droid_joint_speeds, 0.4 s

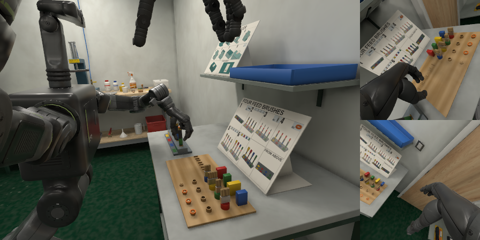R joints 153 72 -85 94 -81 115 -156, 324 -423 497, 1 0 -100, 100 -1 1, 96, tips 15 -12 123, 21 106 124, 4 106 125, -13 107 122, -28 104 102. L joints 69 50 -59 127 62 -80 42, 418 119 139, -5 -3 -100, -86 51 3, 27, tips 15 -26 125, 23 -68 125, 7 -68 125, -10 -40 66, -21 -39 60. Torso joints 252. Base. Camera 255 -701 462, 19 94 -28, 97 -22 -7

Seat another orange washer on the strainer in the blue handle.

[0.00, 0.00, 0.00, 0.00, 0.00, 0.00, 0.00, 0.00, 0.000, 0.000, 0.000, 0.000, 0.000, 0.000, 0.000, 0.000, 0.000, 0.000, 0.000, 0.000, 0.000, 0.000, 0.000, -0.05, -0.67, -0.31, -0.08, -0.51, -0.19, 0.32, 0.72, 0.000, 0.000, 0.000, 0.000, 0.000, 0.000, 0.000, 0.000, 0.000, 0.000, 0.000, 0.000, 0.000, 0.000, 0.000, 0.000, 0.000, 0.000, 0.000]
